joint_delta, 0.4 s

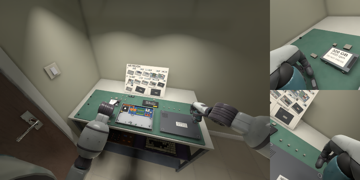R joints 60 68 -69 124 31 -63 66, 597 -280 142, 7 0 -100, 100 1 7, 16, tips 24 33 133, 26 84 136, 9 54 93. L joints 10 13 0 116 -16 -87 67, 586 347 25, 22 -11 -97, -48 -88 -1, 34, tips 23 -21 139, 23 -96 141, 9 -54 92. Torso joints 553. Base. Head 13 41. Camera 131 19 722, 74 17 -65, 22 -98 0

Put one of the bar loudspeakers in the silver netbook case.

R499499499499500500500501t500500500i500500500m500500500 L494498498491495512508501t500500500m500500500 E500500
